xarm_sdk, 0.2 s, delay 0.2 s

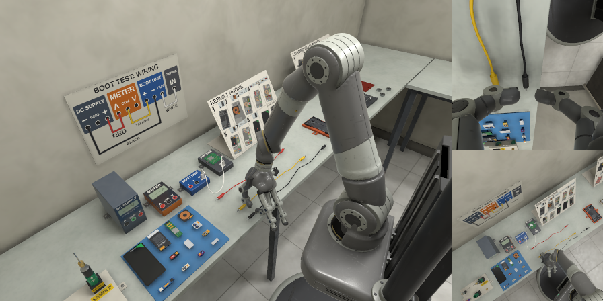R 399 -27 859, 3 35 -94, -95 30 8, 21, tips 0 -23 158, 30 125 157, 0 21 160, -30 124 157. Base. Camera 84 592 1721, 43 -64 -63, -85 -52 -6
arm.set_servo_cartesian([398.6, -27.0, 858.7, 175.3, 19.9, -109.3])
arm.set_gripper_position(116)
arm.move_thumb(0.0, -23.2, 157.7)
arm.move_index(30.3, 124.6, 156.7)
arm.move_middle(0.0, 20.8, 160.0)
arm.move_ring(-30.3, 124.4, 156.8)
base.move(0.0, 0.0, 0.0)

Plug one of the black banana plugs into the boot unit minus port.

arm.set_servo_cartesian([399.2, -26.8, 827.7, 175.4, 19.9, -109.7])
arm.move_thumb(0.0, -23.2, 157.8)
arm.move_index(30.3, 124.7, 156.6)
arm.move_middle(0.0, 20.6, 159.5)
arm.move_ring(-30.3, 124.1, 157.3)
base.move(0.2, 0.0, 0.0)
